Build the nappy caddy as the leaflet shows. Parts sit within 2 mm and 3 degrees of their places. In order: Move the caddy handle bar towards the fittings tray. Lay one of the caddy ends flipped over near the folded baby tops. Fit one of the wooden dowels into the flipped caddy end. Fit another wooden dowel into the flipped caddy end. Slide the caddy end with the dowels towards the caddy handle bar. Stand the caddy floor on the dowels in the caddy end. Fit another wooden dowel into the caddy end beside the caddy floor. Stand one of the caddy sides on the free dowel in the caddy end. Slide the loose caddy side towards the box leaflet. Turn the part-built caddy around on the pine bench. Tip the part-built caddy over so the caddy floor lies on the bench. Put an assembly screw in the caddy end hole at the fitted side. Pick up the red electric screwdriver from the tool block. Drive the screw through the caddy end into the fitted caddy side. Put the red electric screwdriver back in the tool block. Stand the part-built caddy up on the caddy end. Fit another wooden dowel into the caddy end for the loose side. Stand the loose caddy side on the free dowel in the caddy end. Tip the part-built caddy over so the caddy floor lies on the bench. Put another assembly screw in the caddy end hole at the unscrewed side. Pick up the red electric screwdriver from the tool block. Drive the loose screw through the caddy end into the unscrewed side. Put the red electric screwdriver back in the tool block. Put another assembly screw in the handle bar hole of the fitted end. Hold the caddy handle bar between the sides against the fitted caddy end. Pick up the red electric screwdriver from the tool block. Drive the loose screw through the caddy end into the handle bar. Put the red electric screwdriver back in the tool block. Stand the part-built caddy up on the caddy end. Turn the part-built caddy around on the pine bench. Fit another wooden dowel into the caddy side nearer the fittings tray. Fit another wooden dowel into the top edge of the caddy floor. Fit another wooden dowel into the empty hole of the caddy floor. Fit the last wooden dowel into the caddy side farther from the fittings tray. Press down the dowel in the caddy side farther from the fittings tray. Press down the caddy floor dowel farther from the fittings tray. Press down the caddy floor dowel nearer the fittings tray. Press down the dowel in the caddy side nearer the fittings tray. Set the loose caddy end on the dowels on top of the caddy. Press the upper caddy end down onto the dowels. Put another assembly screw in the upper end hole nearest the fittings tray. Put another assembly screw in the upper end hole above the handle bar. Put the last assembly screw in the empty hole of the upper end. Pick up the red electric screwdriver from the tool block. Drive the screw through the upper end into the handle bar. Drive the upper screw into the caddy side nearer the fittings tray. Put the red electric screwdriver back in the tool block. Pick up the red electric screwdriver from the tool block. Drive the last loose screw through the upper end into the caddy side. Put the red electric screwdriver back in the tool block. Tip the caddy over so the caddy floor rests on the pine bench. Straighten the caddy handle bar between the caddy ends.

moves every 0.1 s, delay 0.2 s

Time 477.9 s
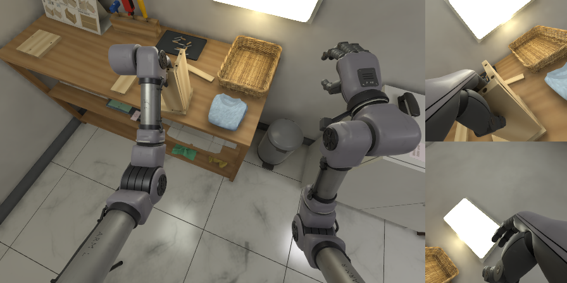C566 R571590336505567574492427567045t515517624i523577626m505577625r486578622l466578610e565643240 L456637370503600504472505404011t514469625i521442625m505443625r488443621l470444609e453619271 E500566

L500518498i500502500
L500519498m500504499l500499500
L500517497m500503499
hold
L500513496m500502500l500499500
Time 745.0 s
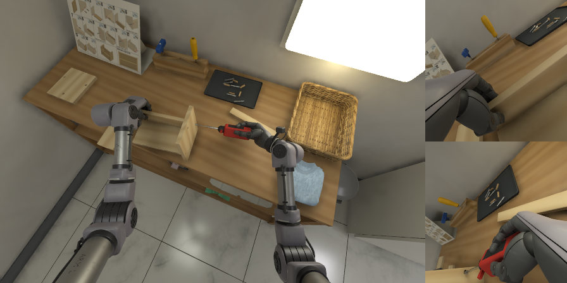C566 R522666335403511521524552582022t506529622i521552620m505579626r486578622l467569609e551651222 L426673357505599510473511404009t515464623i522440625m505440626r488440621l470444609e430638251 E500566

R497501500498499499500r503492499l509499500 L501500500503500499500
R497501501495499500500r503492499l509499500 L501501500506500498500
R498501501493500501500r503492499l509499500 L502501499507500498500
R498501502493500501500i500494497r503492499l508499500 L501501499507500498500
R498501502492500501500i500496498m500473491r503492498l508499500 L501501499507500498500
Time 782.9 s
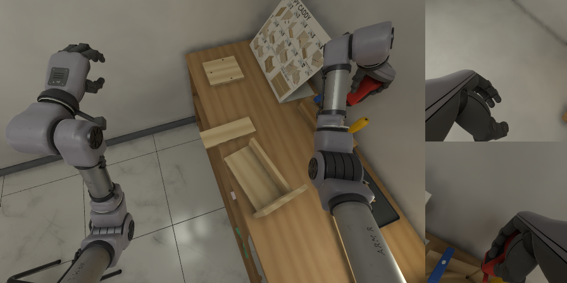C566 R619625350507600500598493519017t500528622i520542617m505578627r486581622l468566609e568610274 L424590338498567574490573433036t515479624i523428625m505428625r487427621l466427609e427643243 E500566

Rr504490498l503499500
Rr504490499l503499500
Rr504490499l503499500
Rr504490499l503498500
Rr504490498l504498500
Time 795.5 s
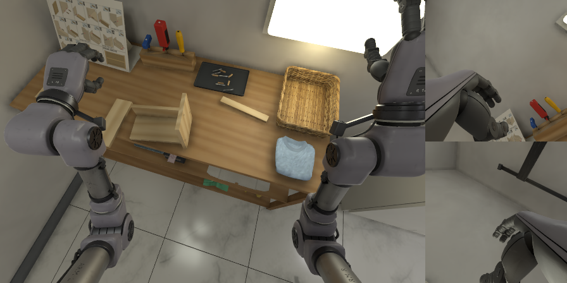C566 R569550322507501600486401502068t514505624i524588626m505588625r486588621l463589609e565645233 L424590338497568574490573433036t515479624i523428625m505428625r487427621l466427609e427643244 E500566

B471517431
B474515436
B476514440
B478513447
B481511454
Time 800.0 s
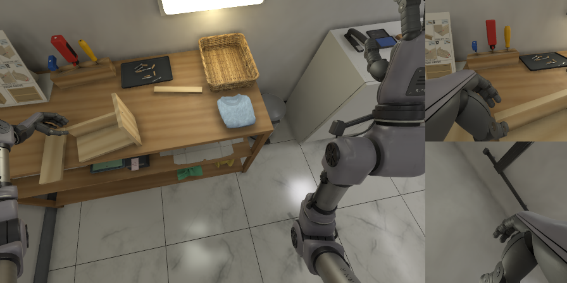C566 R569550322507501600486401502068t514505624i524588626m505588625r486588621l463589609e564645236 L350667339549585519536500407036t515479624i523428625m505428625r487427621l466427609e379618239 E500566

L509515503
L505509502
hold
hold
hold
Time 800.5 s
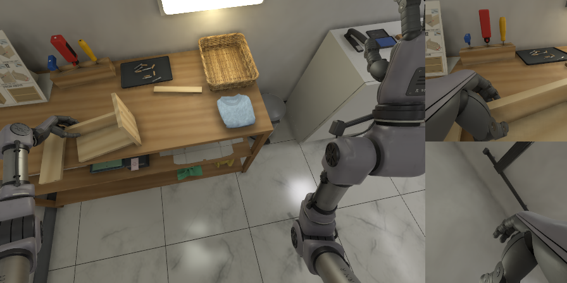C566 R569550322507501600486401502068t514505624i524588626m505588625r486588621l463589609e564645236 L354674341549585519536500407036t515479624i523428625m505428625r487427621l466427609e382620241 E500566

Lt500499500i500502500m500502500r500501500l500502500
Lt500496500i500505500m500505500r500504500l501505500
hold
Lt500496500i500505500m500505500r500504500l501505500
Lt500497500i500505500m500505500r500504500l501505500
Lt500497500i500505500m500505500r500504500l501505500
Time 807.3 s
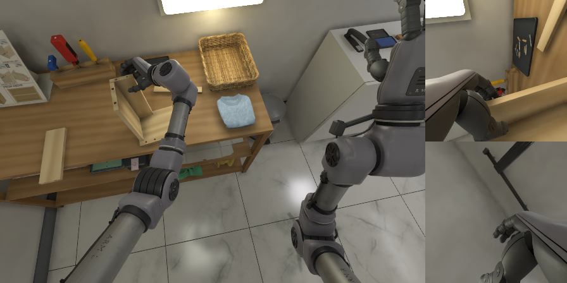C566 R569550322507501600486401502068t514505624i524588626m505588625r486588621l463589609e564645236 L425631363415550484518500402039t515479624i523425625m505424625r487425621l467431609e461619269 E500566

hold
L509495502r500501500
L518489504
L525485505
L525485505
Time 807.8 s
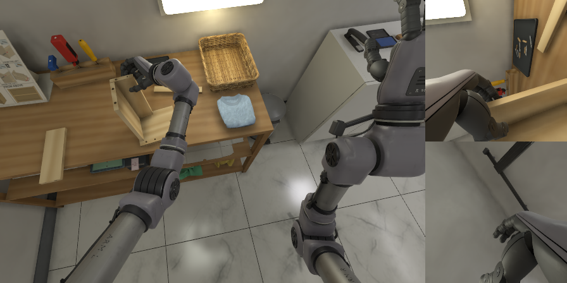C566 R569550322507501600486401502068t514505624i524588626m505588625r485588621l463589609e564645236 L428630364415550485518500402037t515479624i523427625m505428625r487427621l466427609e463617270 E500566

L521488504
L515491503
L509495502
hold
hold
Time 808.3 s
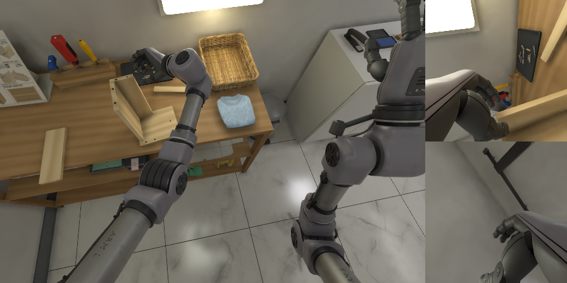C566 R569550322507501600486401502068t514505624i524588626m505588625r486588621l463589609e564645236 L438624365415550485518500402037t515479624i523427625m505428625r487427621l466427609e468611272 E500566

hold
L496482502507500497500
L493463503514499494500
L489445503521499490500
L487439501524499489500
L485433498526500489500
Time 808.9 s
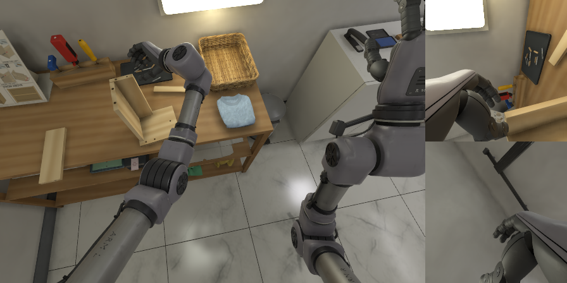C566 R569550322507501600486401502068t514505624i524588626m505588625r486588621l463589609e564645236 L436615367418557491519511402037t515479624i523427625m505428625r487427621l466427609e467611272 E500566

L484432495526502490500
L484433492525503491500
L483433489526504491500
L484434487525505492500
L484434485525507494500
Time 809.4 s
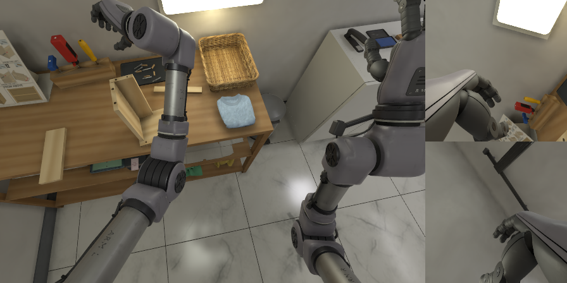C566 R569550322507501600486401502068t514505624i524588626m505588625r486588621l463589609e564645236 L429581366431569522522548415037t515479624i523427625m505428625r487427621l466427609e466610273 E500566

L486435483525508496500
L487436481526508497500
L489437479525508498500
L490438477525509500500
L493440475524509502500
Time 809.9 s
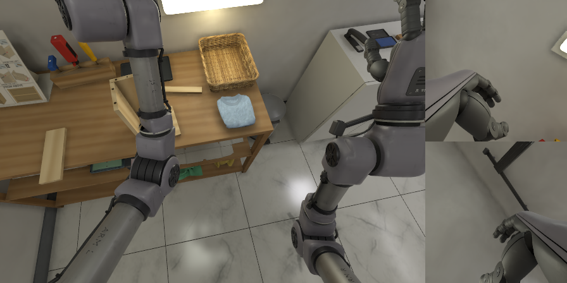C566 R569550322507501600486401502068t514505624i524588626m505588625r485588621l463589609e564645236 L422547359444558559519579442037t515479624i523427625m505428625r487427621l466427609e461607277 E500566

L494440473524510503500
L496442472523510504500
L498442470524510505500
L501443467524509506500
L502445466524509507500
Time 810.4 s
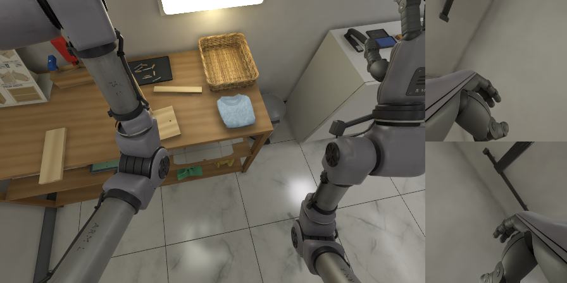C566 R569550322507501600486401502068t514505624i524588626m505588625r486588621l463589609e564645236 L419515347455525586509597476037t515479624i523427625m505428625r487427621l466427609e455602280 E500566

L503451467522508508500
L504456469520507508500
L504467475515506506500
L503477481511504504500
L501488490506502502500
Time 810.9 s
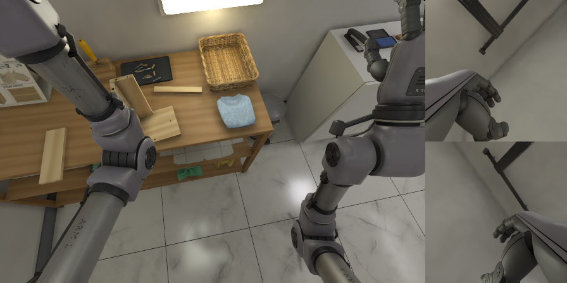C566 R569550322507501600486401502068t514505624i524588626m505588625r485588621l463589609e564645236 L421488330468485594496599514037t515479624i523427625m505428625r487427621l466427609e449597283 E500566

hold
hold
hold
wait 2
B505502497
B513506492
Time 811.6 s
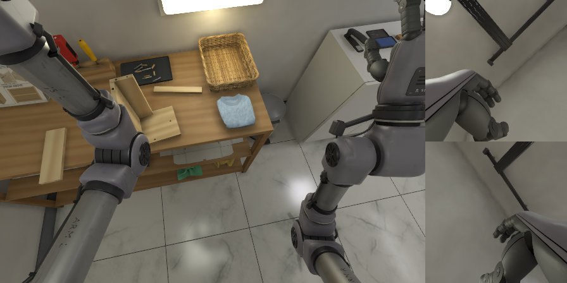C566 R569550322507501600486401502068t514505624i524588626m505588625r485588621l463589609e564645236 L421483326471478593494597522037t515479624i523427625m505428625r487427621l466427609e448596284 E500566

B524510486
B533514481
B542518475
B550522470
B555524467
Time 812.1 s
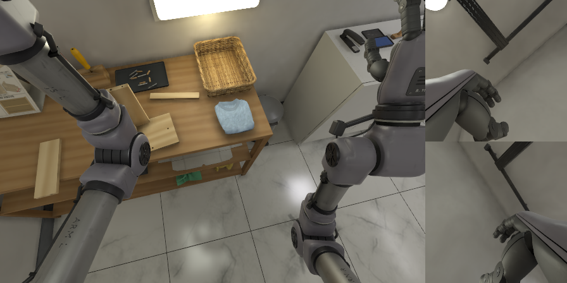C566 R569550322507501600486401502068t514505624i524588626m505588625r486588621l463589609e564645237 L421484327471478593494597522037t515479624i523427625m505428625r487427621l466427609e448596284 E500566

B560525464
B565526461
B568527460
B567527461
B565527461
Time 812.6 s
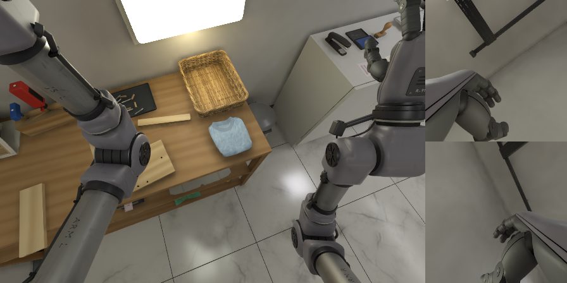C566 R569550322507501600486401502068t514505624i524588626m505588625r485588621l463589609e564645236 L421483327471477593494597522037t515479624i523427625m505428625r487427621l466427609e448597284 E500566

B562526462
B557524466
B553522468
B545519473
B537516477
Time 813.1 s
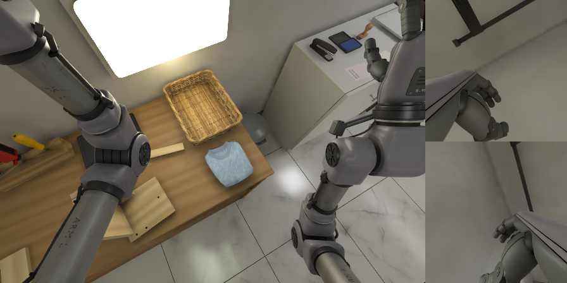C566 R569550322507501600486401502068t514505624i524588626m505588625r486588621l463589609e564645236 L421483327471477593494597522037t515479624i523427625m505428625r487427621l466427609e448597284 E500566

B528512483
B518508489
B508504495
hold
hold
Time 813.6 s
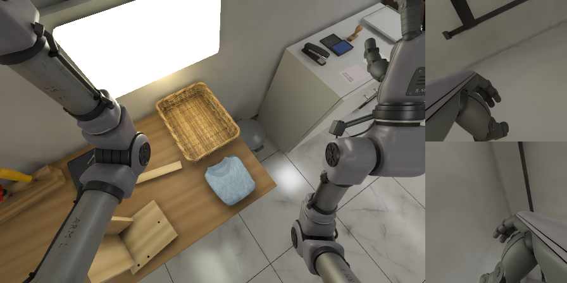C566 R569550322507501600486401502068t514505624i524588626m505588625r486588621l463589609e564645236 L421483327471477593494597522037t515479624i523427625m505428625r487427621l466427609e448597283 E500566

hold
hold
hold
hold
hold
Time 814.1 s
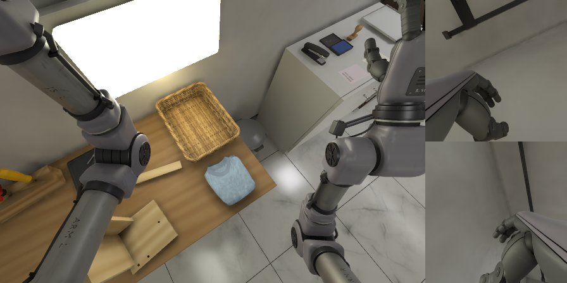C566 R569550322507501600486401502068t514505624i524588626m505588625r486588621l463589609e564645236 L421483326471478593494597522037t515479624i523427625m505428625r487427621l466427609e448597284 E500566

Lt500503501i500497502m500503499
Lt499512502i501487503m500516489r501509497l501505499
Lt500524501i502476501m500526471r502526480l505523491
Lt500528498i502473498m500523461r502532459l507535472
Lt501522497i502481497m500513465r501523454l505529456
Lr500508466l502513460
Lm500502492r500501486
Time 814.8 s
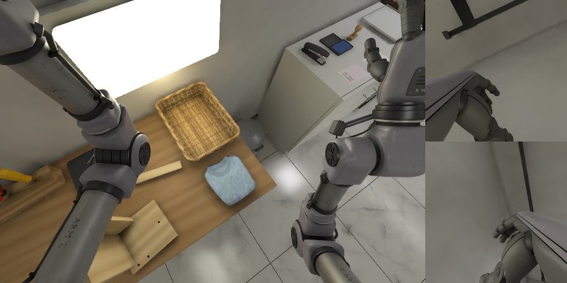C566 R569550322507501600486401502068t514505624i524588626m505588625r485588621l463589609e564645236 L421483326471478593494597522062t515504625i525400626m505455591r489458592l472457592e448597284 E500566

Lm500500494r500500494
Lt500501500m500500496r500499497l500500498
hold
hold
L495491486506499499500t500494501i500501500
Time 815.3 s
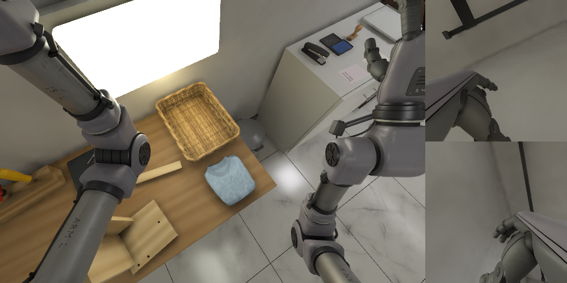C566 R569550322507501600486401502068t514505624i524588626m505588625r485588621l463589609e564645236 L421483327471478593494597522072t515513623i526396625m505457575r489460567l473463560e448597284 E500566

L490482471512497498500t500490502i500505501
L485477457517496498500t500489501i499508501
L482478450518497499500t500490500i499510500
L478484447517499502500t500490496i499510500
L477494453513501505500t500489491i499510495
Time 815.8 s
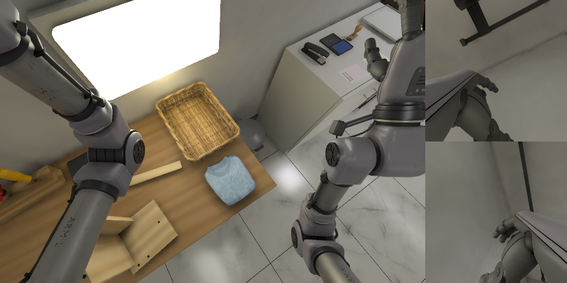C566 R569550322507501600486401502068t514505624i524588626m505588625r485588621l463589609e564645236 L415475311466460585496591541055t515501625i525404626m505457574r489460566l473463560e442595285 E500566

L481506468505503508500t500489487i499510491
L487514483497505510500t500490487i499510487
L494520498490506510500t500490492i500509488
L499524507485505510500t500489496i499510492
L502527513483505510500t500490499i499510497
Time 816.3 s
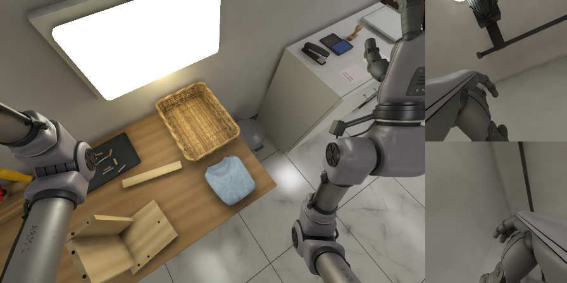C566 R569550322507501600486401502068t514505624i524588626m505588625r485588621l463589609e564645236 L408477297478452585487588546030t516484610i524421613m505457574r489460566l473463560e409602276 E500566

L504529516482504510500t500490499i499510499
L506530518481503509500t500492500i499510500
L506530518481503509500t500501499i500502499
L506530517482503508500t501493496i499509495m500500497r500500497l500500498
L505529516483502508500t500506500i500502500m500500499r500500499l500500499
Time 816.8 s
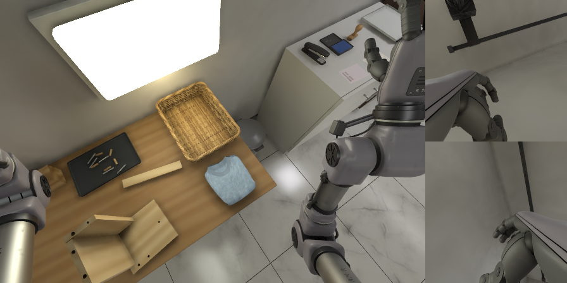C566 R569550322507501600486401502068t514505624i524588626m505588625r486588621l463589609e564645236 L410493305490478597473594519010t516471608i522435609m505457574r489460566l473463560e386605260 E500566

L505529515484501507500t500502501i500503502m500500501r500500501l500500501
L505529514485501507500t499500502i500499503m500500502r500500502l500500501
L504529512486501506500t500497501m500500501r500500501
L503529511485501506500t500498499i500502499
L503530510485501506500t501489495i499511494m500500498r500500498l500500498
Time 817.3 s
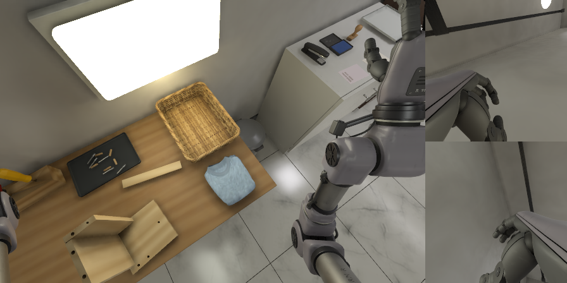C566 R569550322507501600486401502068t514505624i524588626m505588625r486588621l463589609e564645236 L413509313494504600461592494009t515471608i522438610m505457574r489460566l473463560e376604249 E500566

L503531510485501507500t500498500i500499500m500500499r500500499l500499500
L503532509485501507500i500497501m500500501r500500501l500500501
L502534509484501507500m500500501r500500501l500500501
L501535508484501506500i500498501
L501536506484501506500
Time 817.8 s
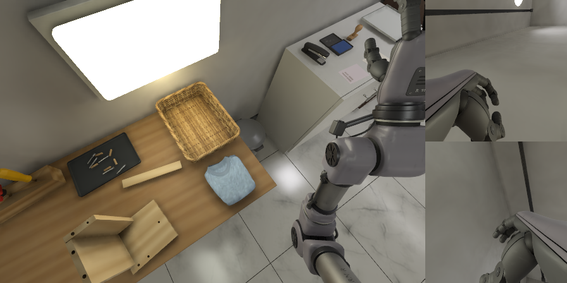C566 R569550322507501600486401502068t514505624i524588626m505588625r486588621l463589609e564645236 L415527318493529595450582472005t516468608i522439609m505457574r489460566l473462560e368601240 E500566

L500537505484501507500
L499538504484501507500
L498539503484501507500
L498540501483502507500
L498540500483502506500
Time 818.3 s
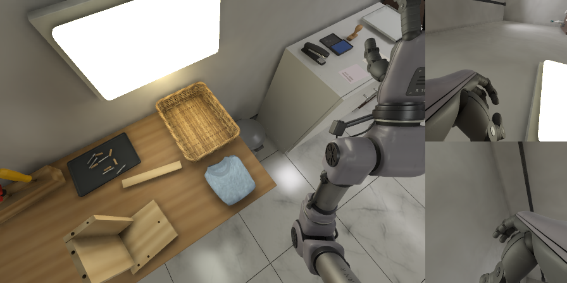C566 R569550322507501600486401502068t514505624i524588626m505588625r486588621l463589609e564645236 L414547320489553584440565452006t516468608i522438609m505457574r489460566l473462560e363596231 E500566

L496541499482502506500
L496541497483502506500
L494541496483502507500
L493542494482503506500
L493544493482503505500
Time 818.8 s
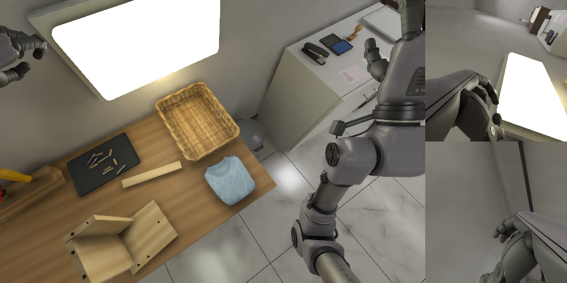C566 R569550322507501600486401502068t514505624i524588626m505588625r485588621l463589609e564645236 L412569318484573566432540439006t516468608i522438609m505457574r489460566l473462560e359591224 E500566

L491544491482503505500
L490546490481503505500
L490547490481504504500
L489551490480505503500
L485551490481504501500
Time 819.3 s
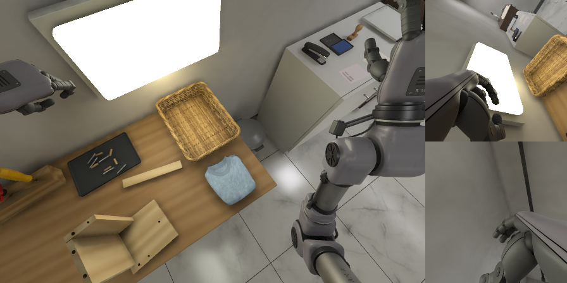C566 R569550322507501600486401502068t514505624i524588626m505588625r486588621l463589609e564645236 L408593313480589541426513434006t516468608i522438609m505457574r489460566l473462560e357589219 E500566

L485551492483503499500
L484551495485502498500
L485550498487502496500
L485551501490500494500
L484554504492498494500
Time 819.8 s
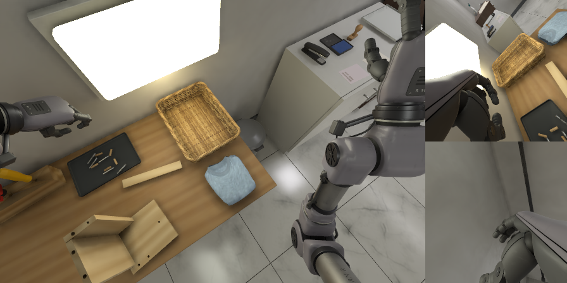C566 R569550322507501600486401502068t514505624i524588626m505588625r486588621l463589609e564645236 L400619309483597514422495438006t516468608i522438609m505457574r489460566l473462560e359598218 E500566

L484559506494496493500
L486561508496494493500
L488563507497493494500
L490563505498492495500
L494562503498492496500
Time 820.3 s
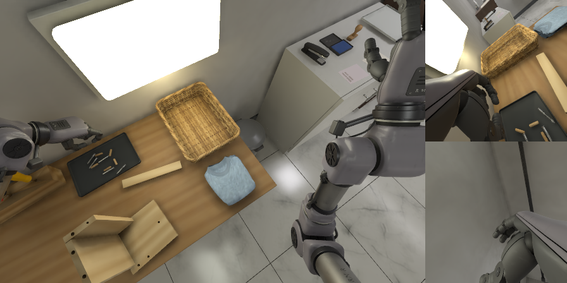C566 R569550322507501600486401502068t514505624i524588626m505588625r485588621l463589609e564645236 L393650312495600503426498433006t516468608i522438609m505457574r489460566l473462560e369616217 E500566

L496555502499493497500
L499544501499494498500
L500529500500496499500
L500516500
L500505500500499500500
